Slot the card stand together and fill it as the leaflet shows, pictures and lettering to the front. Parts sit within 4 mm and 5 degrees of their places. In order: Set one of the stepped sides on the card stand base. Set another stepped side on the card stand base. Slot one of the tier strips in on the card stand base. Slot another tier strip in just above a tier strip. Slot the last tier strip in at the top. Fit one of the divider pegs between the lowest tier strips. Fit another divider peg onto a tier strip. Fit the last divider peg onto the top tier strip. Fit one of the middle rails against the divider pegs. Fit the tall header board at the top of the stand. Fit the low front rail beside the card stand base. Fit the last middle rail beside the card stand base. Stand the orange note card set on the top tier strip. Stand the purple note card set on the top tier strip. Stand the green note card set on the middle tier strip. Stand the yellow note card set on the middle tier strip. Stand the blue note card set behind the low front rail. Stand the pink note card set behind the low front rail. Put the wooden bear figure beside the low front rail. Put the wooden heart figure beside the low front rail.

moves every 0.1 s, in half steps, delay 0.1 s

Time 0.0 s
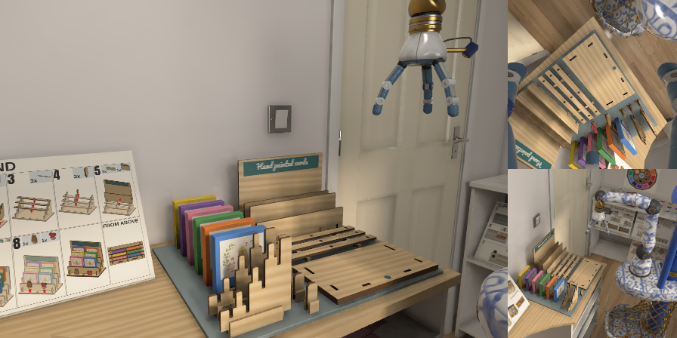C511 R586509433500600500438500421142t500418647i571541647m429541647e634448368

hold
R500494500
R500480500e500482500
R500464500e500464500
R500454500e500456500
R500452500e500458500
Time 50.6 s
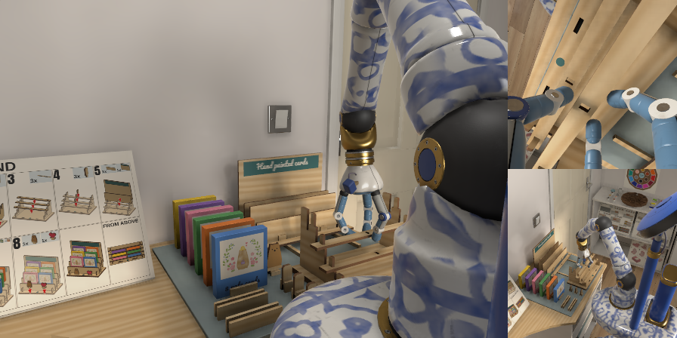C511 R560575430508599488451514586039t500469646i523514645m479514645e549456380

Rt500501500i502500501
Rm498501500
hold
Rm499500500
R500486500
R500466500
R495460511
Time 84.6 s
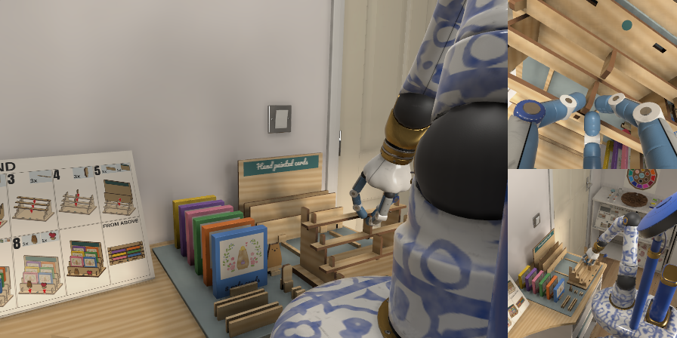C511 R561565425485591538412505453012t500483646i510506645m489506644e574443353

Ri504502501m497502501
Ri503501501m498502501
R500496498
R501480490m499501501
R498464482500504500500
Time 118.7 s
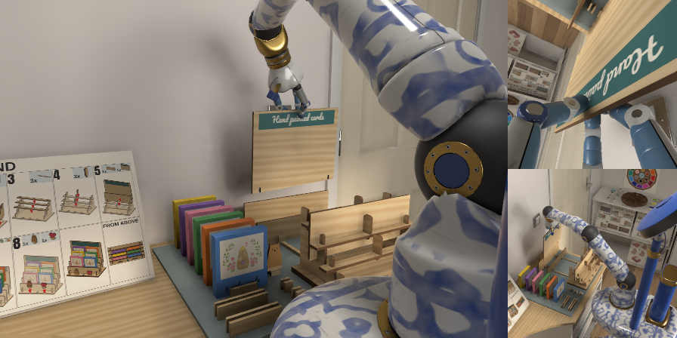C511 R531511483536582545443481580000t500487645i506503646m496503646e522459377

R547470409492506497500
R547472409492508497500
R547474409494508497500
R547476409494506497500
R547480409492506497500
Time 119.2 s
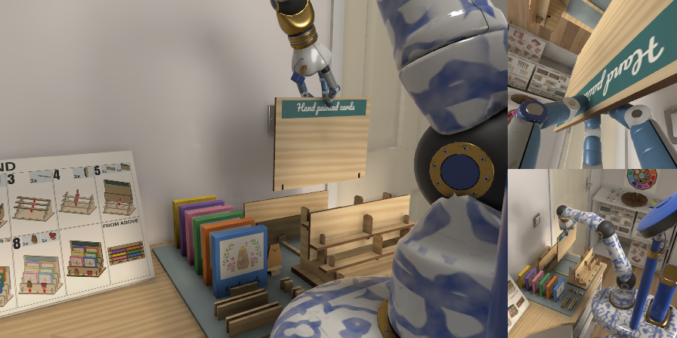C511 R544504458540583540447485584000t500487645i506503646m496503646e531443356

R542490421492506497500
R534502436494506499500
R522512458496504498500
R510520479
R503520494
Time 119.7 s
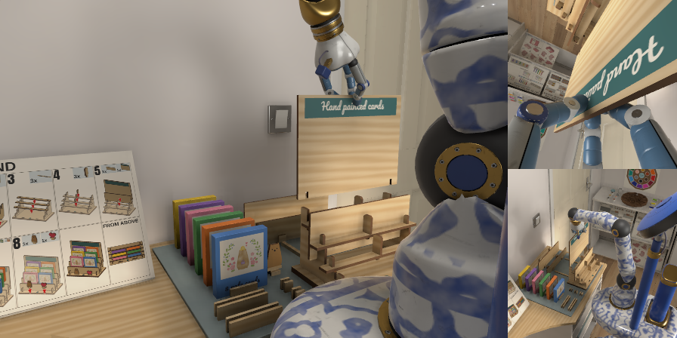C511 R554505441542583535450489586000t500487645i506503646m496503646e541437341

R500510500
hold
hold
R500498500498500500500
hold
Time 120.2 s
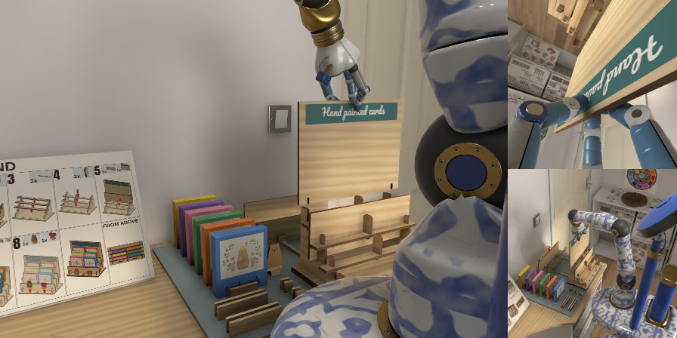C511 R554507440543584534450490586000t500487645i506503646m496503646e541437341

hold
R502500500
R504500498500498500500
R505500493
R505502491
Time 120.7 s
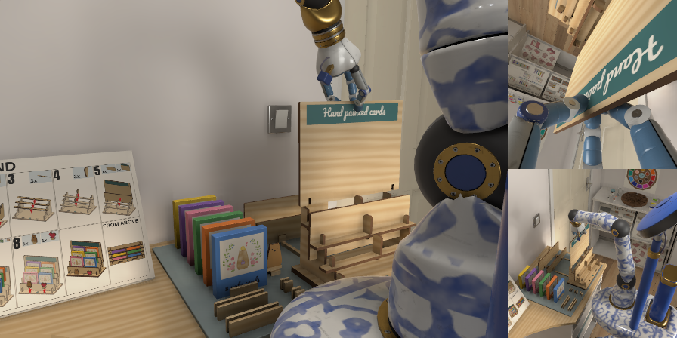C511 R554507440542584534449491586000t500487645i506503646m496503646e541437341

R505506491
R504506496
R502508498
R500510498
R498510498
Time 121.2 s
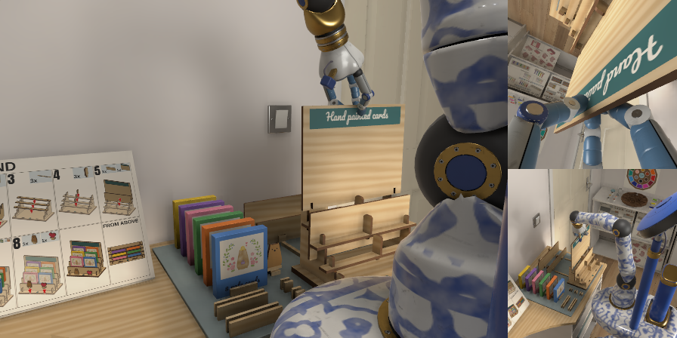C511 R555510439542584534449491586000t500487645i506503646m496503646e542436340

R500508500
R500508500
R500510498
R500510498
R500510500
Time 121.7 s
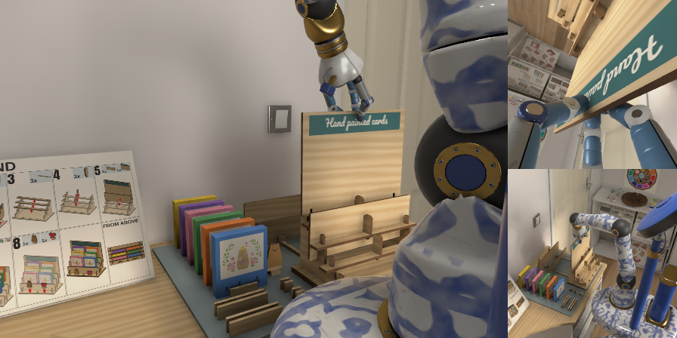C511 R555513439542584534449491586000t500487645i506503646m496503646e542436341

R498508502
R498508504
R498508504
R498508502
R498508500
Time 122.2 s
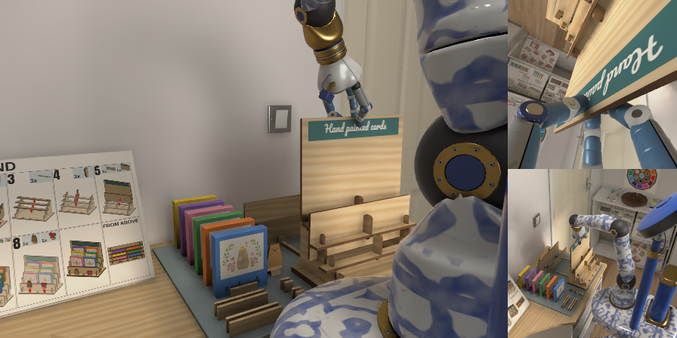C511 R555516440542584534449491586000t500487645i506503646m496503646e540437342

R500510500
R500498500
hold
hold
hold
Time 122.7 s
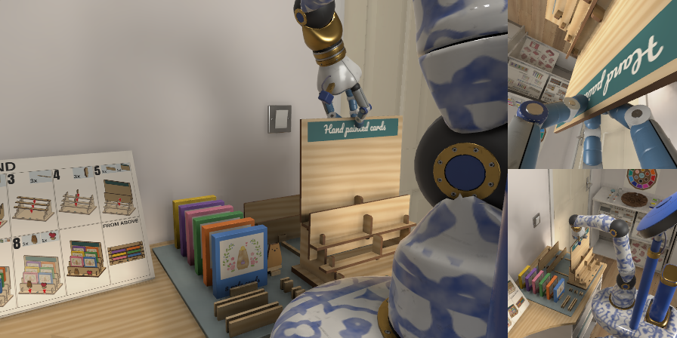C511 R555516440542584534449491586000t500487645i506503646m496503646e540437342

hold
hold
R498498500
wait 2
R500504500
R500508500
R500510500
R500510498
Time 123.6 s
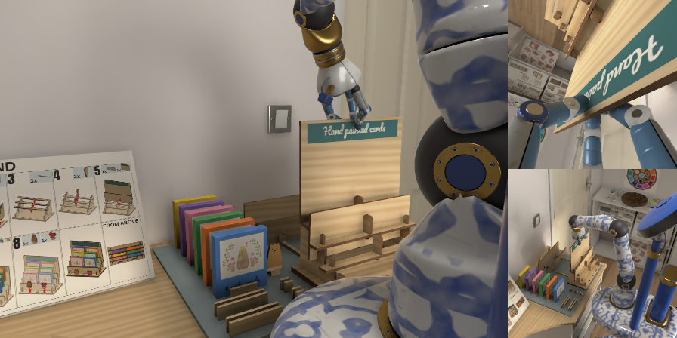C511 R554517440542584534449491586000t500487645i506503646m496503646e540437343

R500510498
R500508498502500502500
R502508496
R504508496
R502510498
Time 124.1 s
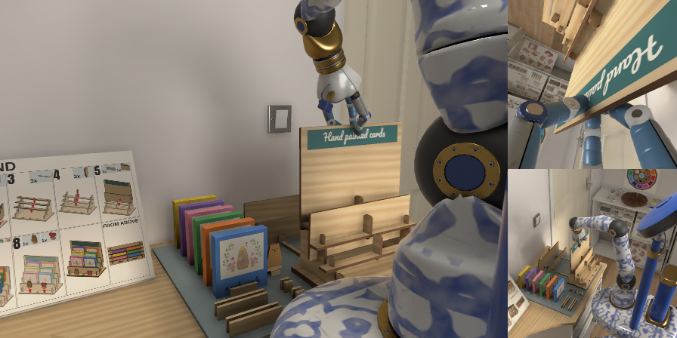C511 R555520439542584535449490586000t500487645i506503646m496503646e539437343

R500510498
R500508498
R502508498502500502500
R502510498
R502508496
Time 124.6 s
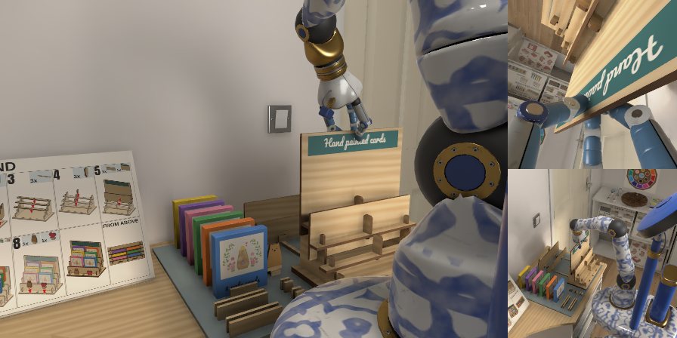C511 R555523439541584536449489586000t500487645i506503646m496503646e539437343

R500508498
R500506500
hold
R500498500
hold
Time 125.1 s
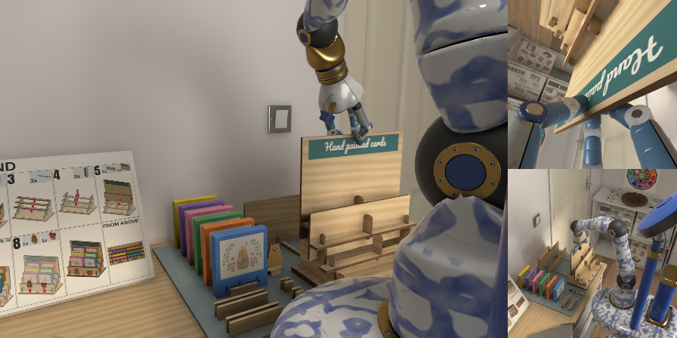C511 R555525439541584536450488586000t500487645i505503646m496503646e539437344

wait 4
R500500500t500513493i483490487m518489487
Rt500501500i499500500m501500500
Rt500499500i501500500m499500500
Rt500499500i501500500m499500500
Rt500499499i501500499m499500499
Rt500498499i501501499m498501499
Rt500494500i507504499m492504499
Rt500492501i507504500m489506500
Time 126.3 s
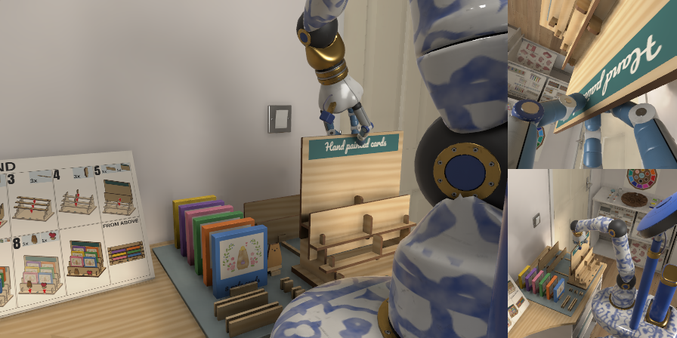C511 R555525439541584536450488586007t500483645i508504646m493505647e539437344

Rt500496501m492504500
Rt500500501i503502501
Rt500503500
Rt500504500
hold
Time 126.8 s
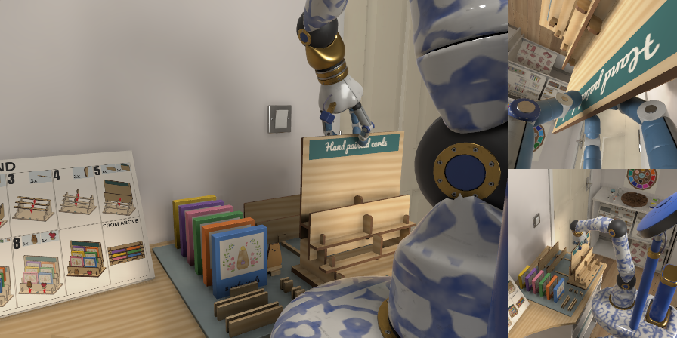C511 R555525439541584536450488586022t500479646i515509646m484509646e539437344

hold
hold
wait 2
R500502500
hold
hold
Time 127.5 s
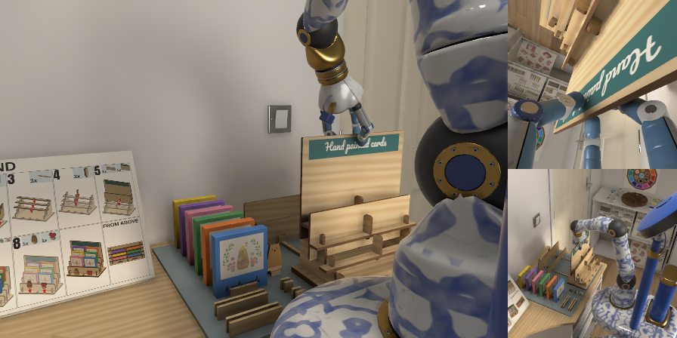C511 R555525439541584536450488586021t500481646i515509647m484509646e539438344

hold
R500474500
R500452502
R493456509498500500500
R484476522496500502500t500499500i501501500
R470502541494500505500
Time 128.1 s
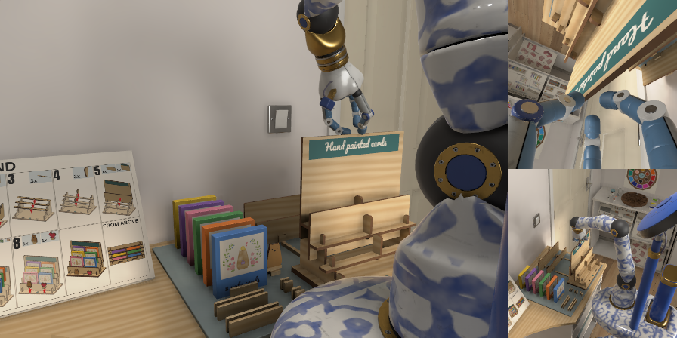C511 R555518439541584535450489586021t500481646i515509647m484509646e540437342

R462526556493500507500i501501500
R456550561491500509500
R454568561489500511500
R457580555491500511500
R461586548493500511500
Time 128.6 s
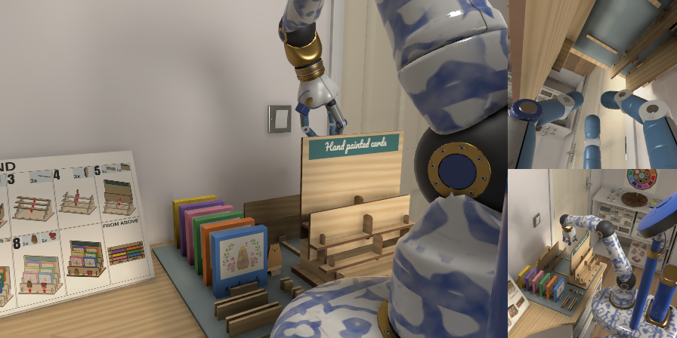C511 R543527453535590527451493587022t500480646i517510647m484509646e530445360

R462590544493500511500
R464592544493498513500
R466592542493498513500
R466592540491500513500
R464592540493500511500
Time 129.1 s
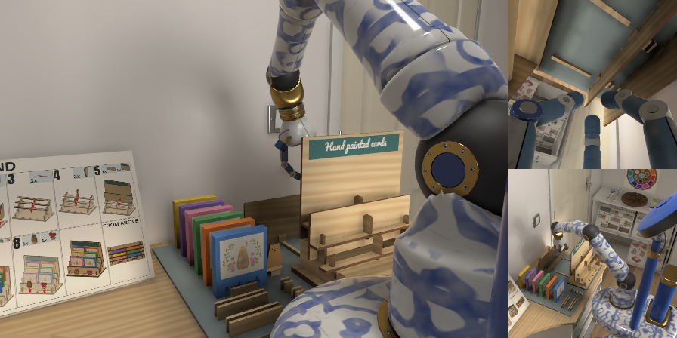C511 R533552466526595519451496587023t500480646i517510647m484509646e525461379

R466592540493500511500
R471576533495498511500
R480556524497498508500
R489530513
hold
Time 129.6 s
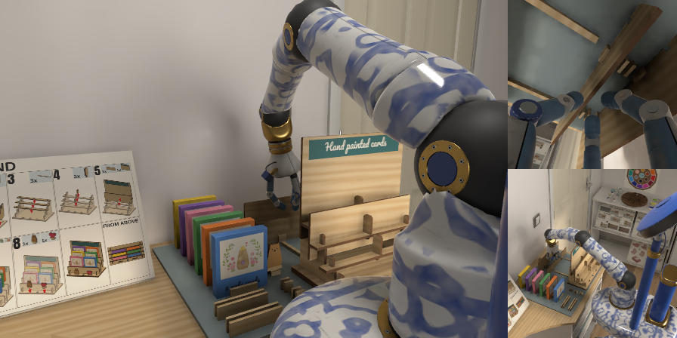C511 R524573475518598512452498588023t500480646i517510647m484509646e524480394

R500500500
hold
R500502500
R500516500
R500530498
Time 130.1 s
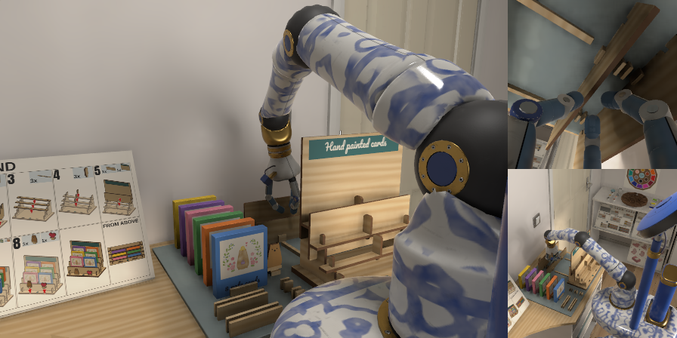C511 R523575475517598513451497587023t500480646i517510647m484509646e524481394

R500534500
R500530500
R502518500
hold
hold
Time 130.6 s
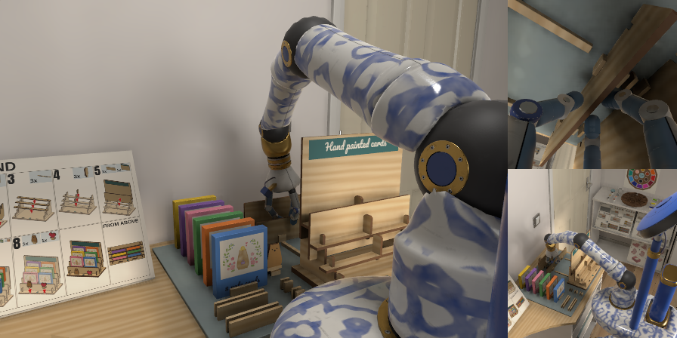C511 R524582475517598513451497587023t500480646i517510647m484509646e524484396

Rt500502500i498498500m501499500
Rt500504500i496497500m503498500
Rt500504500i496497500
Rt500504500i495498500m503498500
Rt500504500i495498500m504498500
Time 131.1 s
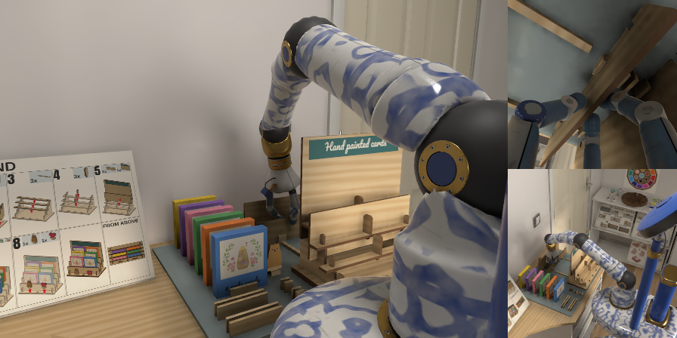C511 R524582475517598513451497587015t500484646i513507647m486508646e524484396

Rt500504501i495497500
Rt500502500i495497499m504498500
Rt500499499i495496499m504498500
Rt500499499i494496499m499500500
Rt500513494i487492491m511493492
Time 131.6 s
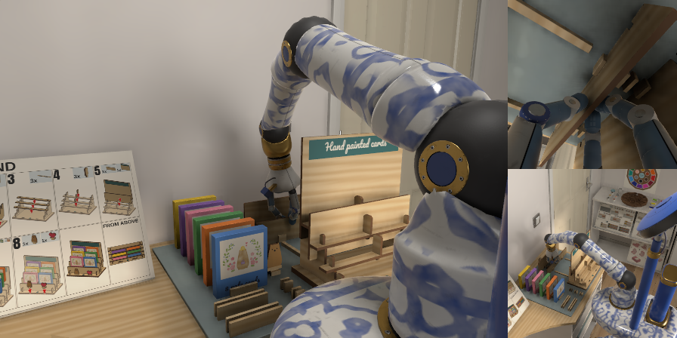C511 R524582475517598513451497587008t500486647i508506647m490506647e524484396

Rt500524488i477485480m523486482
R500500500t500530481i471481470m530482473
Rt500528482m529483474
Ri472481472m528483475
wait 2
R498474500
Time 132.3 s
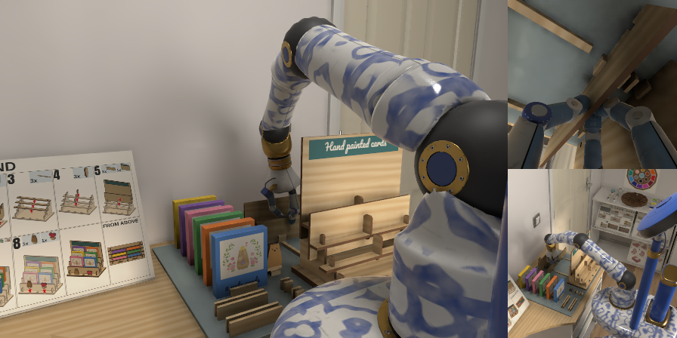C511 R524582475517598513451497587001t500489646i503505645m494505644e524485396

R500448500
R500434498
R502432496
R509422487
R515410474
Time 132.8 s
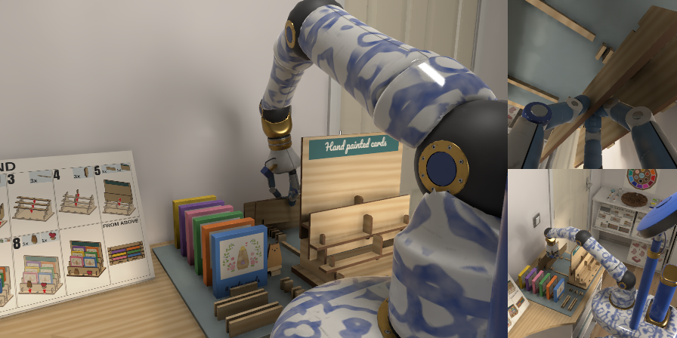C511 R524568475517598513451497587001t500489646i503505645m493505644e525478393

R520408464498500498500
R524410457498500496500
R528410455497500494500
R529410453
R527410453498500496500
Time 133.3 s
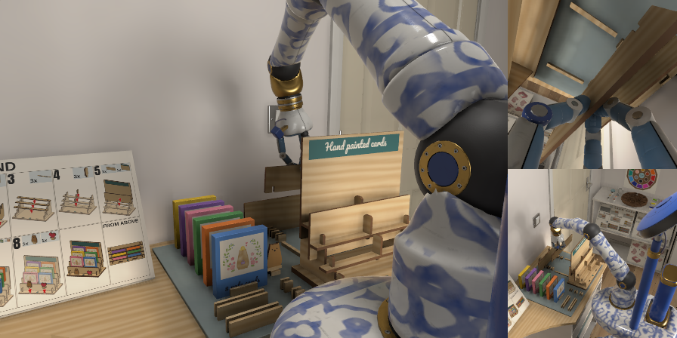C511 R530543464519597513451498587001t500489646i503505645m493505644e529460380

R529412453497500494500
R529414451
R527416453498500496500
R522428460498500496500
R517448470
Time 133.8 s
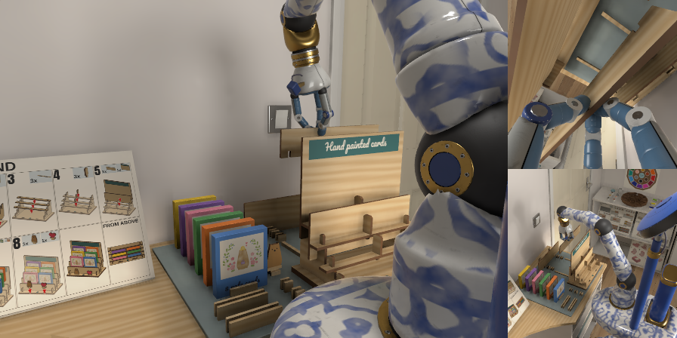C511 R538519451522597512450500587001t500489646i503505645m493505644e534447365

R510472485
R506490495498502498500
hold
hold
R509478485500498498500
